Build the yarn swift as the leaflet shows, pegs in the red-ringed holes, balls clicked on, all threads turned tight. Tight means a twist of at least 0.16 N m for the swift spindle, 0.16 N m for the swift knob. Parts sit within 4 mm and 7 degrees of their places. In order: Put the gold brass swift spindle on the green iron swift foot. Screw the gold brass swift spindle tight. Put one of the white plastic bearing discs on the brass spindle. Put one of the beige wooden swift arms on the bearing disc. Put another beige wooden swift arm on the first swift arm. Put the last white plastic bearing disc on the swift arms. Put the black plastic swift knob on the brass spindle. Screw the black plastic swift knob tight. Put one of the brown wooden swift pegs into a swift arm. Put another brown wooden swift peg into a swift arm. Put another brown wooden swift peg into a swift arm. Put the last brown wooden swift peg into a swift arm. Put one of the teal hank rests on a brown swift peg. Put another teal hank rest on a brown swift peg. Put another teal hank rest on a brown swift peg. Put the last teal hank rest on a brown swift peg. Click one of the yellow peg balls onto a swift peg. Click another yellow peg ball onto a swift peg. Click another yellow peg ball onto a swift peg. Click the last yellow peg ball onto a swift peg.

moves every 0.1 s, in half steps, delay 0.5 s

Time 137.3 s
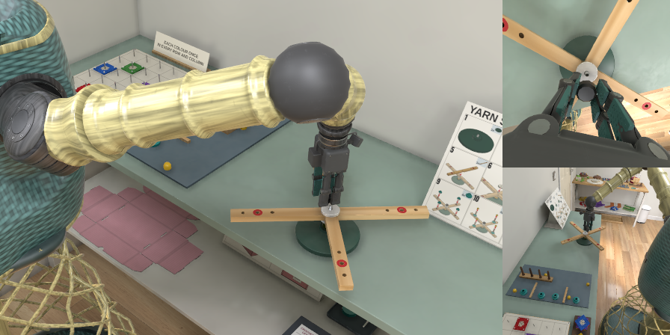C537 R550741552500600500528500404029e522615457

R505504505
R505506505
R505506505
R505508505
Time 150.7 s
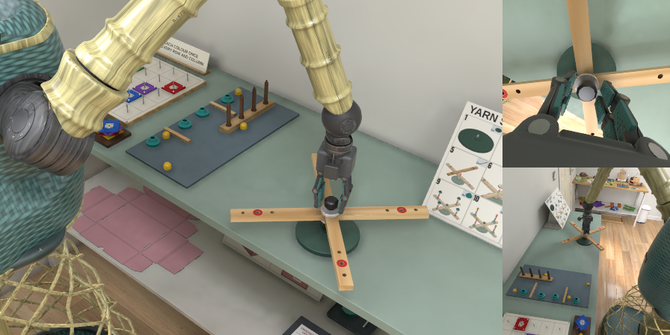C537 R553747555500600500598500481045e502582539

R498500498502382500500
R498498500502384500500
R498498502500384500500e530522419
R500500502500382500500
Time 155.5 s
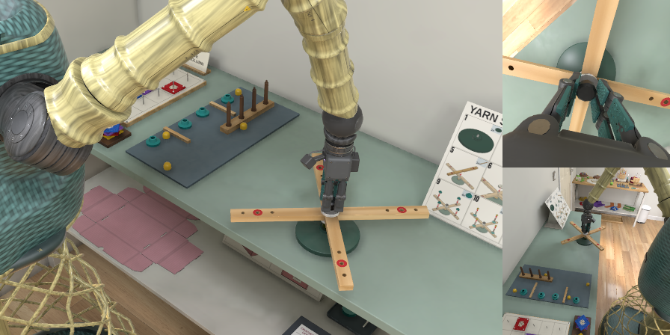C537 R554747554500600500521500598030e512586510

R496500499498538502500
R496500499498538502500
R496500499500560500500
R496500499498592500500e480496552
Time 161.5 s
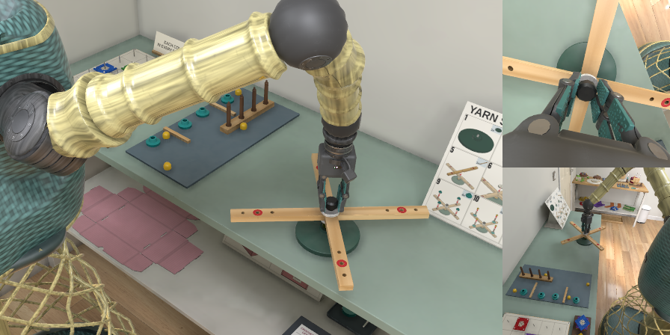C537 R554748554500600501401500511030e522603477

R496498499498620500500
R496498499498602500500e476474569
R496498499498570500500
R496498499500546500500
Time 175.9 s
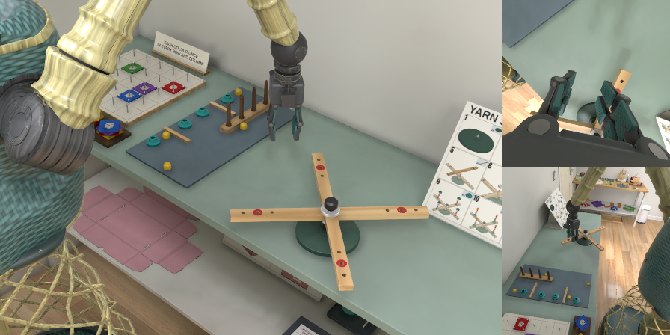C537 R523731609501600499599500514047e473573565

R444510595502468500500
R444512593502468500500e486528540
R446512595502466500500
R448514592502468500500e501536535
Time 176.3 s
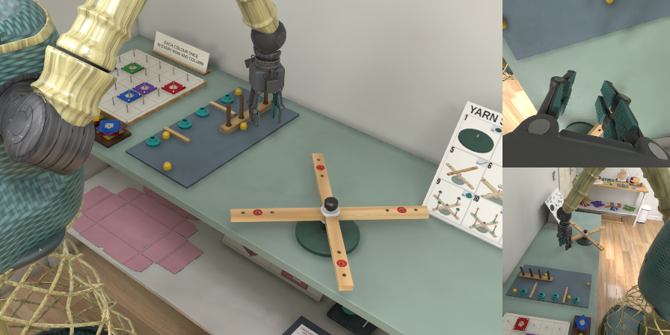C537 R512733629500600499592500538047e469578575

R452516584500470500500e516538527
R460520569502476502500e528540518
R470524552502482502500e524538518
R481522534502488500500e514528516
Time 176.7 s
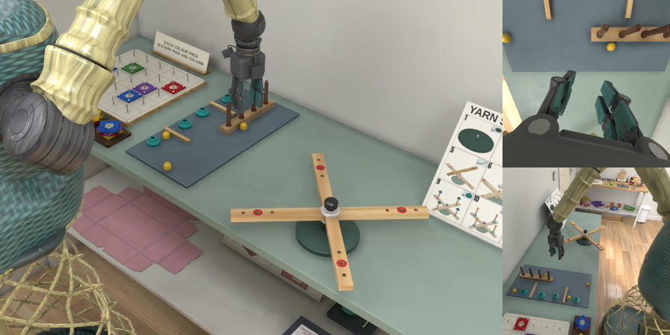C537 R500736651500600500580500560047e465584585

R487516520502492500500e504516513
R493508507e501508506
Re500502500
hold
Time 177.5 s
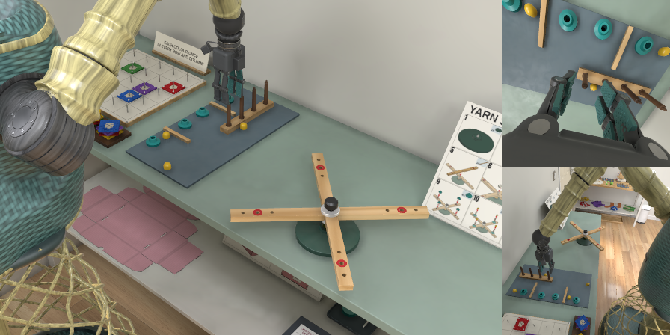C537 R489742669500600500565500576047e469595592

R500500500
R500514498500500500481e514510500
R501536496e530526502
R503554494e527536510
R502562498e516540518
R498556500e507538521
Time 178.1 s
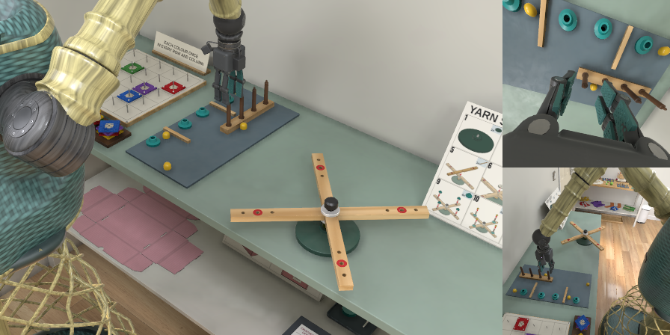C537 R489742669500600500565500576047e469595592

R498540500e504528517
R500524498e501516510
Re499506506
R498502500
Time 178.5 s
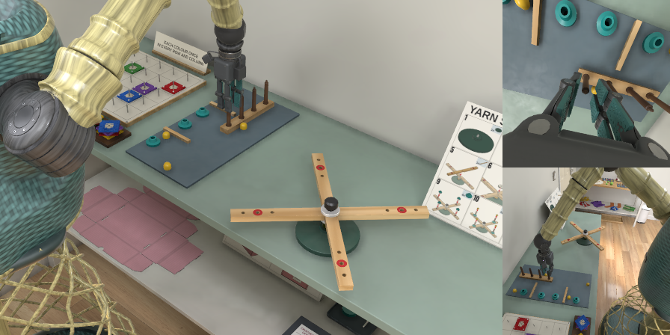C537 R490753668499600500565500576027e474602594

hold
hold
R500500500500500500472
hold
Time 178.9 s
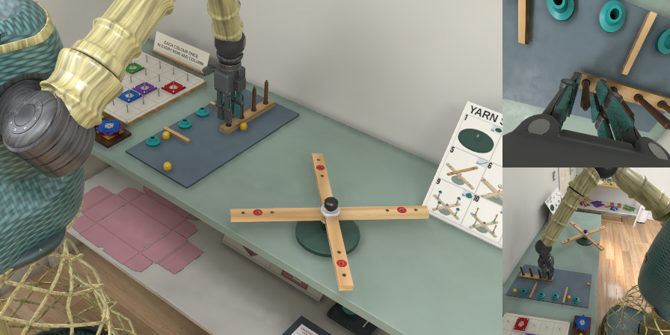C537 R490759668500600500565500576028e474606597

hold
hold
hold
hold
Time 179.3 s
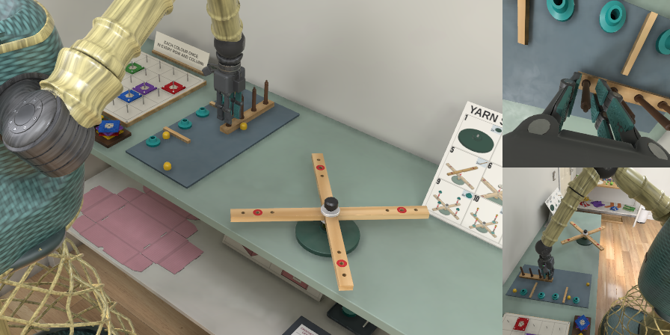C537 R490759668500600500565500576025e474606597

hold
hold
R500480498
R505458495e499470480
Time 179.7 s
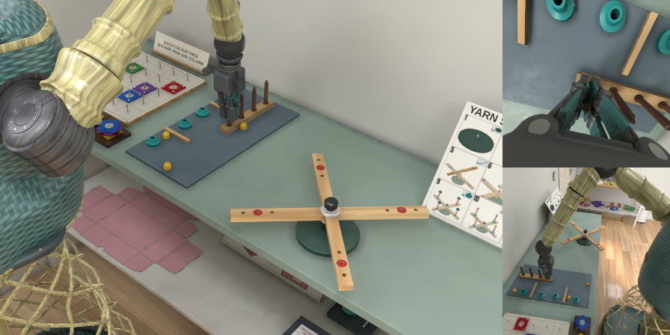C537 R490759668500600500565500576004e474606597

R521444479e511460463
R540440459e521454451
R561452440e537458441
R576468424e550468434
R583480417e554476433
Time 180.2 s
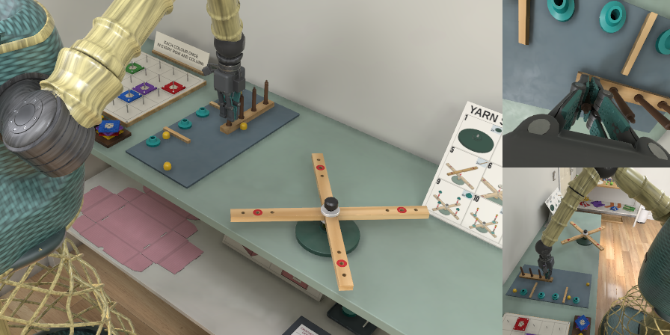C537 R490758668500600500565500576004e474605596

R585486415e552480435
R585488413e550484432
R583490413e548488432
R583490415e546490430
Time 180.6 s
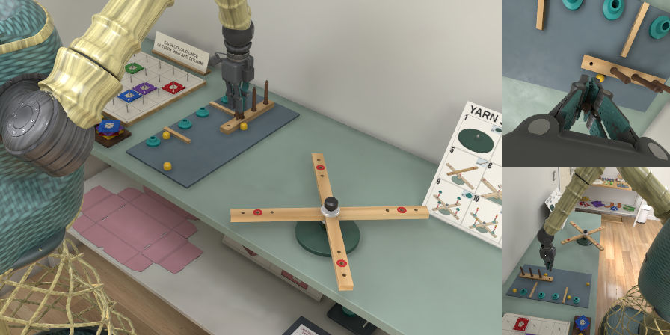C537 R498746660500600500565500576004e478595586

R585490415e547492428
R583490415e545494428
R585488415e541496427
R585488415e539498425
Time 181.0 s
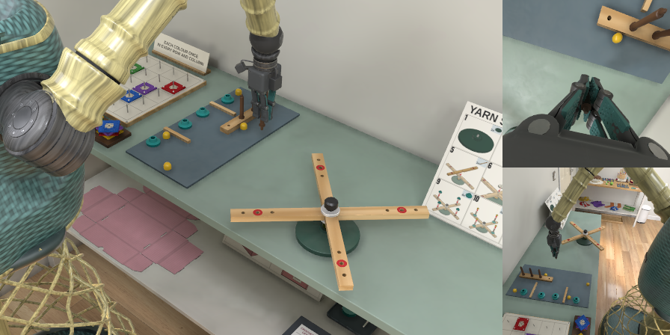C537 R518743638499600501565500576004e493590567

R583490417e539502427
R585490415e537504426
R585490415e533506426
R585490415e531510426
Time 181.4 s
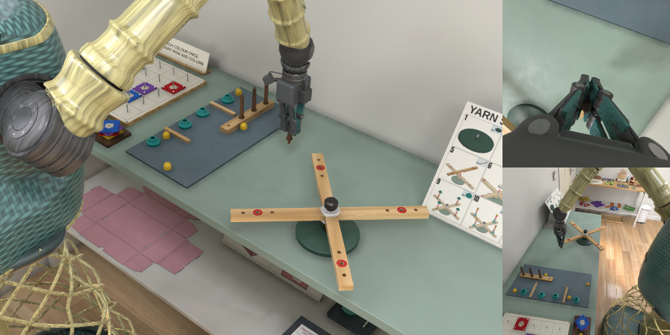C537 R537740619499600500565500576004e503589550

R585490415e529512425
R583490415e527514427
R583490415e524514429
R583490415e524518433
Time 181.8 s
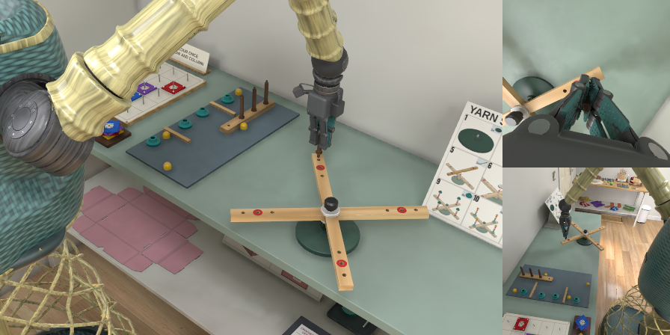C537 R555738600499600500565500576004e511590533

R583490417e522522434
R580494421e521524440
R573500428e519526450
R561506442e517526464
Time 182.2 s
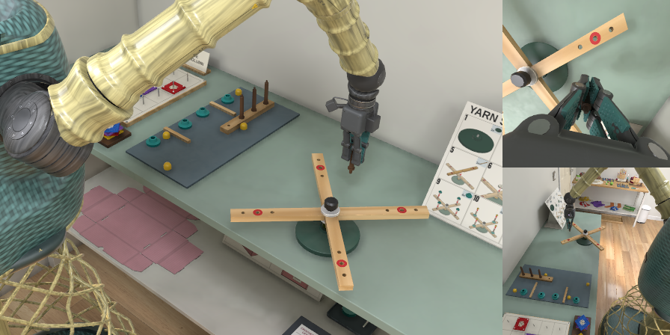C537 R571736583499600500565500576004e516593520

R545512456e516526476
R526514471
R512512486500500498500
R505506495
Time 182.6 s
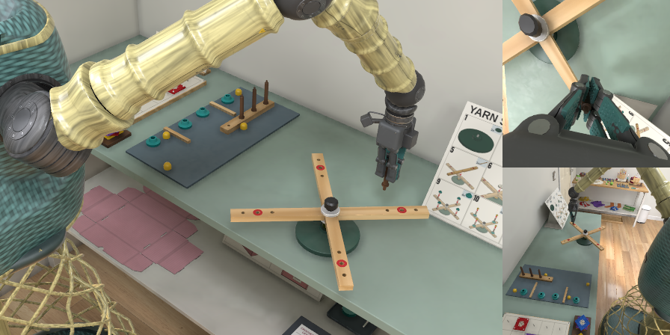C537 R591735562499600500565500576004e522599502

hold
hold
hold
hold
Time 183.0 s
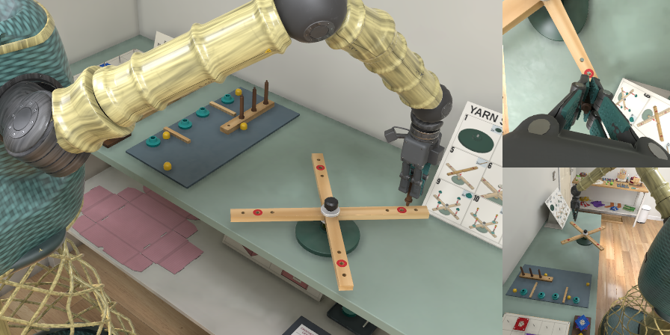C537 R600738553499600500565500576004e525604499

R490502511
R483506522
R483512522
R488516514
R495516505
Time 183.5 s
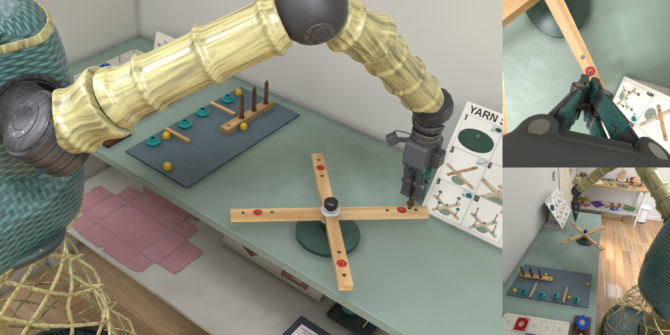C537 R600738553500600500565500576004e525604498

R498512500
R498508500
R498508502
R500510502499500504500
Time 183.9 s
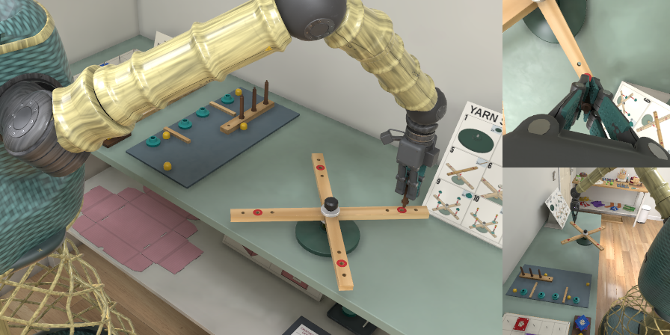C537 R598740556500600500565500576004e525604501

R504514501499500508500
R504516501499500510500
R504516501501500510500e515530492
R502516500e513524494
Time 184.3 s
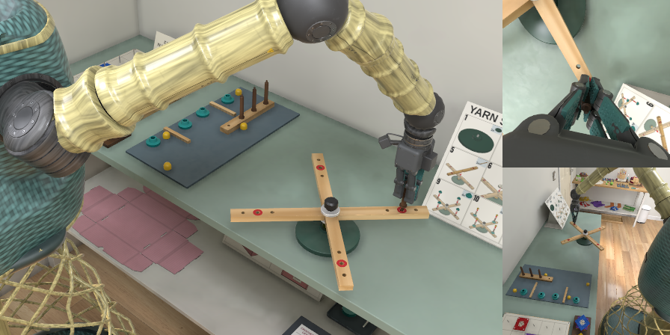C537 R597743557500600500565500576004e526605503

R498518500e508516499
R498518502e505510505
R498520502e505512505
R498522500e505512505
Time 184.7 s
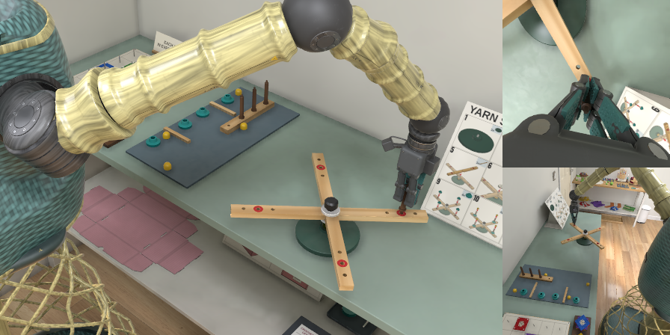C537 R598746557493600500565505576004e529611502

R498522500e505512505
R498520500e505510505
Re504508503
hold
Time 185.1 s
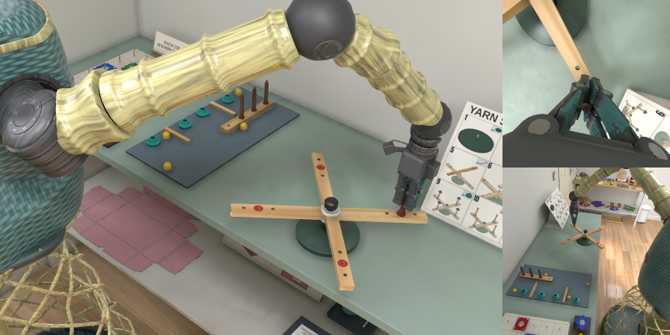C537 R598749557492600500565505576004e530613502

hold
R498512498
R498506498
R500498498499500496500
R500492498499500494500
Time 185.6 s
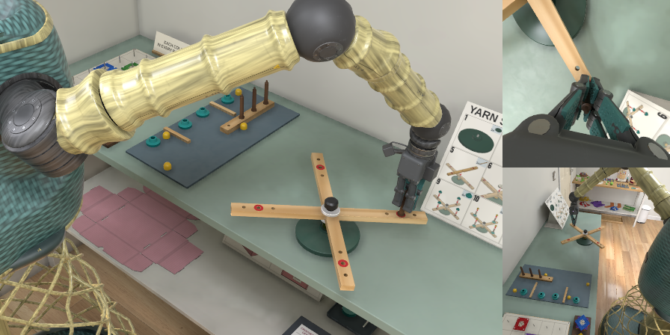C537 R598750557492600500565505576004e530614503

R500492500
hold
R500498502500500498500
hold
hold
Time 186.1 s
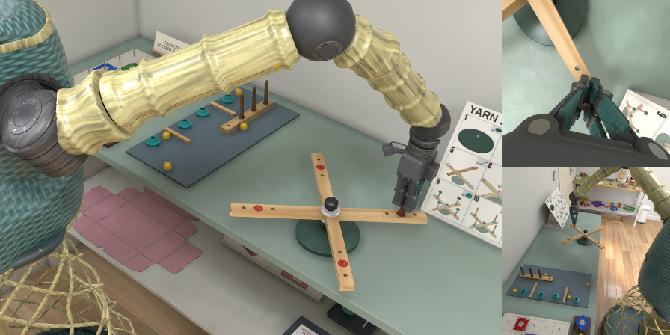C537 R598749557493600500565504576004e530613503

R500500500
R500500500500500500524
hold
hold
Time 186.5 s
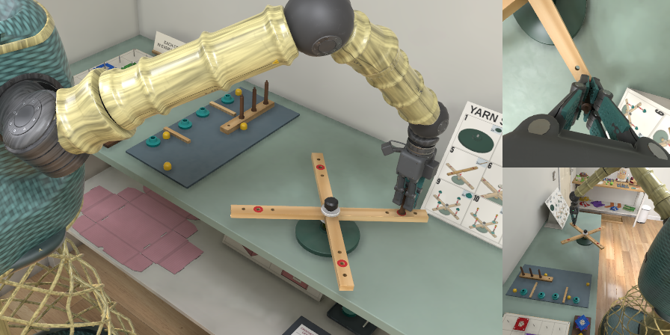C537 R598749557495600500565503576004e529611503

hold
hold
hold
hold
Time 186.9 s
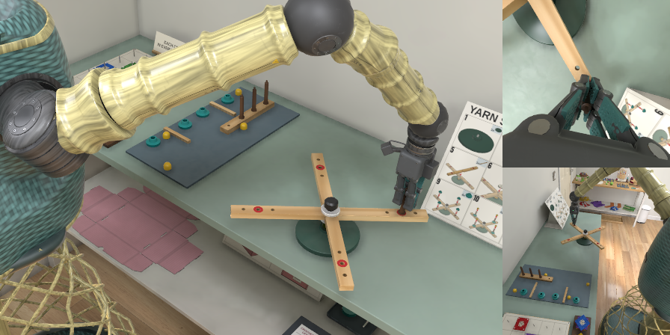C537 R598748557495600500565503576004e529611503

hold
hold
hold
hold
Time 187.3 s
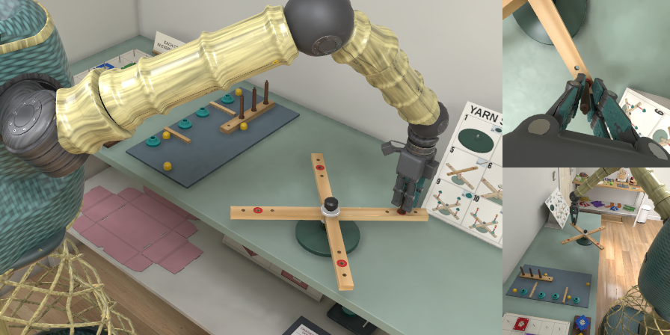C537 R598748557495600500565503576026e529611503

hold
hold
R500480500
R500458500
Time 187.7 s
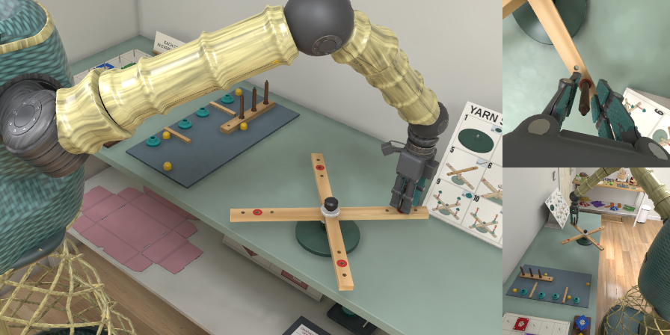C537 R598748557495600500565503576030e529611503

R497428504500496500500e480462481
R493406507498490500500e473452476
R484400516498480500500e469448479
R473404531500472500500e467450487
R458420551500464500500e472456500
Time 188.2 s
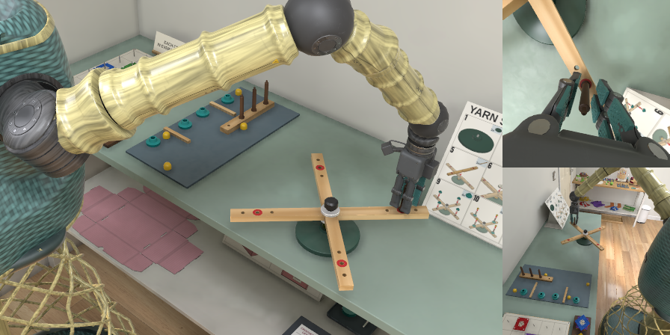C537 R598747557495600500565503576030e528610503

R444442567500458500500e478466513
R436470578500458500500e484478526
R429492585500458500500e491488535
R427506588500456500500e494494542
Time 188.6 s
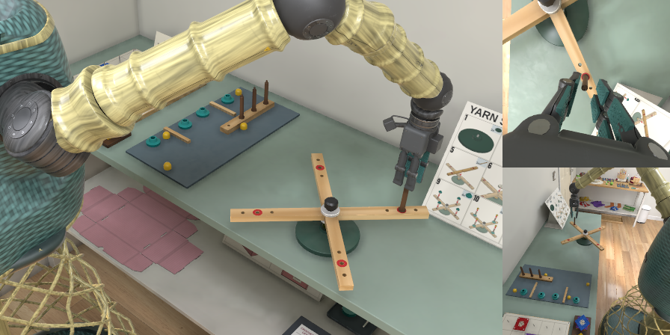C537 R596726559496600499556503583030e521598498

R424514590500456500500e497498548
R427518588500458500500e499504548
R427518588502458500500
R427520586502458500500
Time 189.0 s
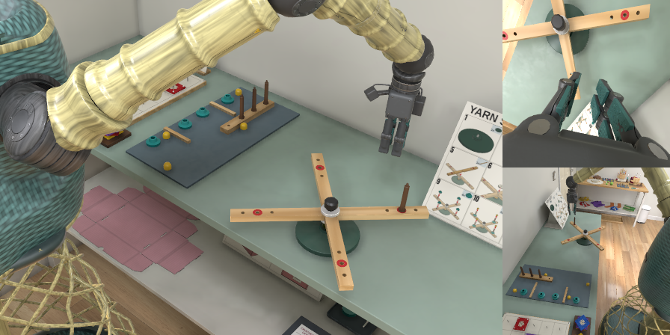C537 R584716574497600498529502596030e517592503

R427518586502458500500e498510554
R425518588502458500500e500514555
R425518588502456500500e498516558
R427520586502456500500e495518562
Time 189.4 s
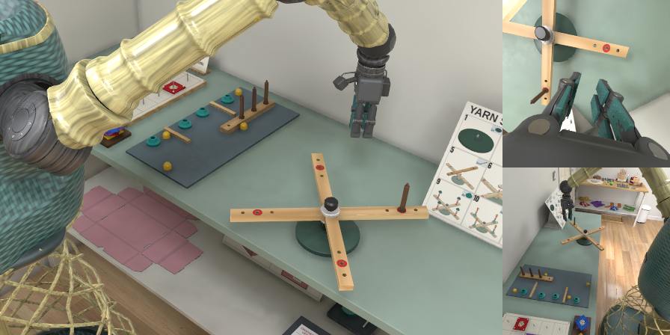C537 R568719594498600497496503600030e517592514

R427520586502458500500e495520562
R427518588502458500500e495522564
R427518588502458500500e493524566
R425520588502456500500e490528567
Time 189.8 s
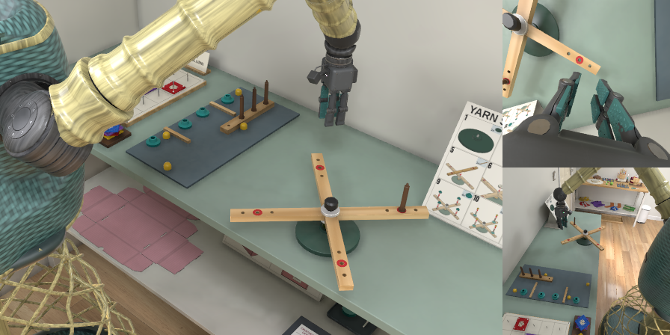C537 R552723613499600498464502593030e516594528

R427518586502458500500e489528565
R427518586502458500500e486530567
R427518586502458500500
R429520587502458502500
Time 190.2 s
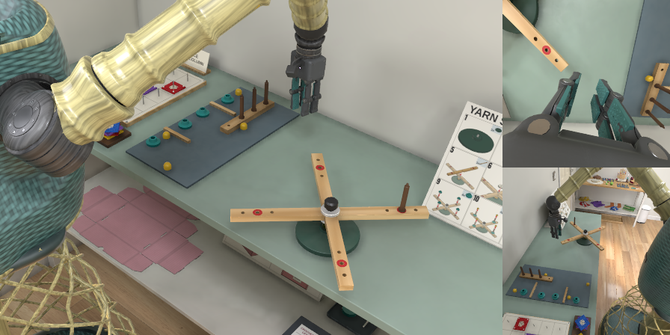C537 R539727630500600498439502579030e515597538

R429522587502458502500e482542566
R432522581502460500500e483542562
R439524572502464500500
R452526556502472500500
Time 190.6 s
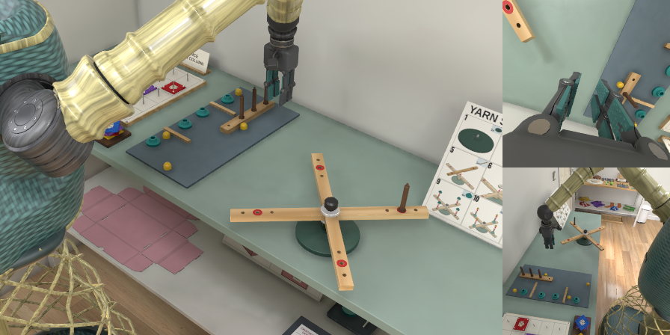C537 R521732652501600498415502552030e511605558

R464528541502478500500
R478522527502486500500
R490516513502494500500
R495508505
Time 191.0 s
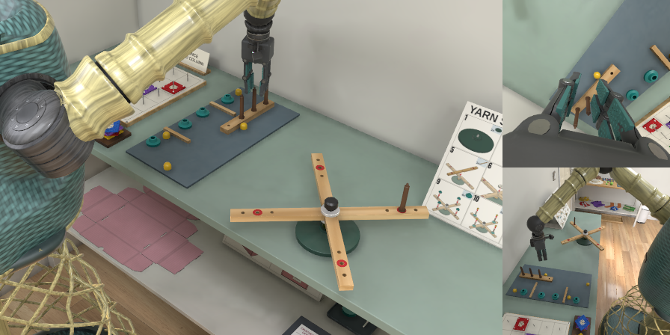C537 R508736669500600499404501527030e508612569

hold
hold
hold
R500524498500500500497e506518503
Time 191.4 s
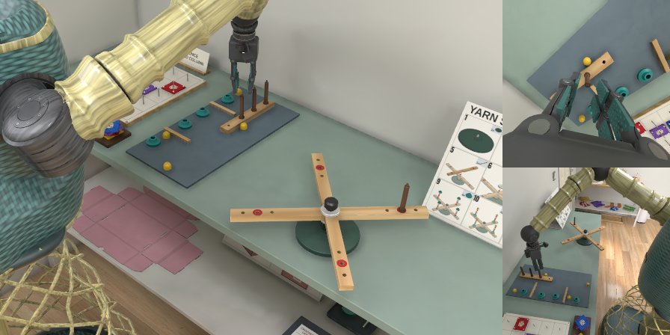C537 R500741679500600499400500510030e505619578

R498550498500500500497e507532509
R498564500e506540515
R500562500e504538517
R500550500e500528514
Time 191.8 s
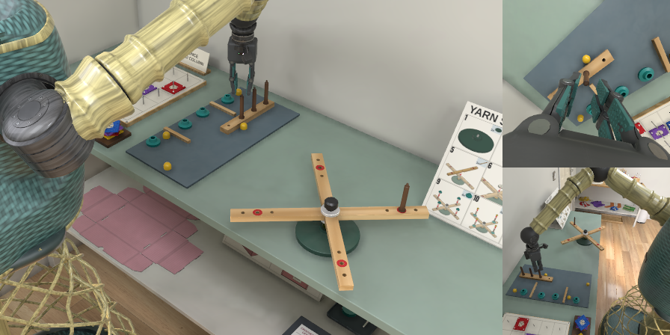C537 R499742679500600500400500509030e504620579

R500534500
R500516500
hold
hold
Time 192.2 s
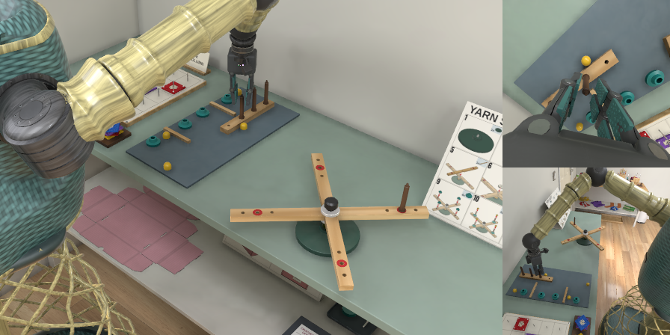C537 R499753679500600500400500509027e505625581

R498500500500500500473
hold
hold
hold
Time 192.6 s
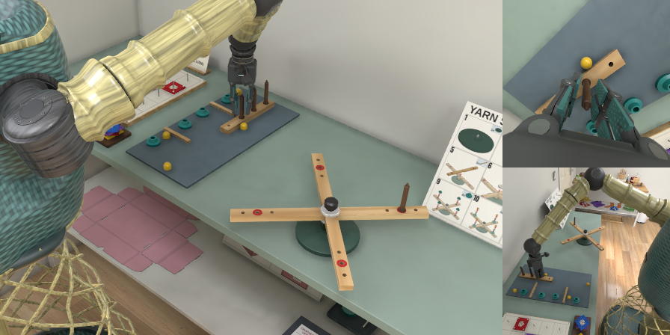C537 R499759679500600500400500509027e505630583

hold
hold
R500478500
R501456496
R507436477
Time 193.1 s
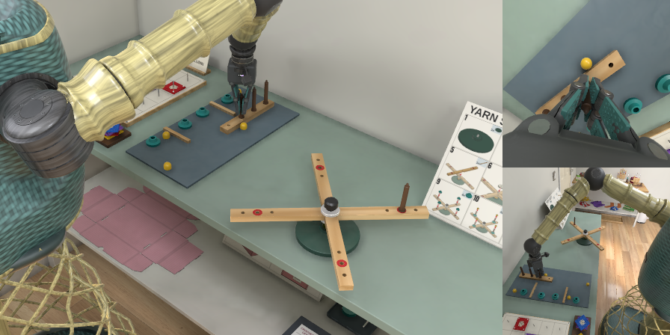C537 R499759679500600500400500509004e505630583

R517430452e520444442
R529438423e533444422
R538458402e537448412
R542474391e535452408
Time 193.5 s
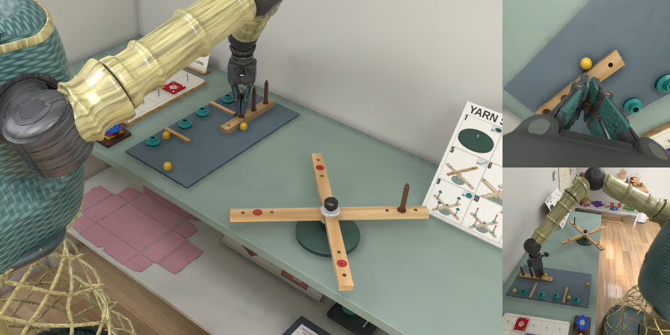C537 R499758679500600500400500509004e505629583

R541484387e534460406
R543490383e532466404
R543492383e530470403
R543494383e526474403
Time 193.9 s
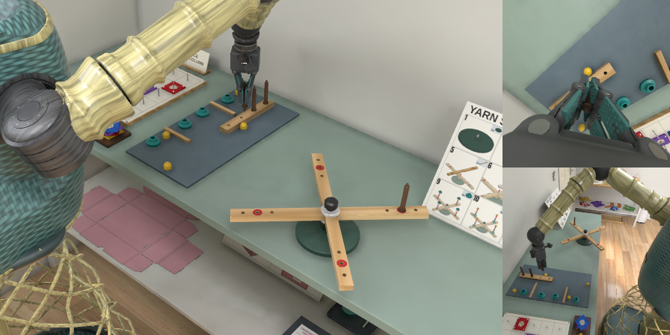C537 R502744669501600500400501509004e509617572

R543494385e522476400
R541494385e521482398
R543494385e517484395
R543494385e513486395
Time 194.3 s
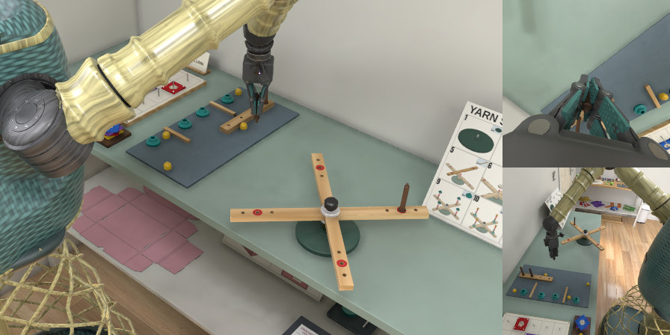C537 R512740642500600501400500509004e517606546

R543494383e510490390
R543492385e506492388
R543492385e502496387
R543494385e496500386
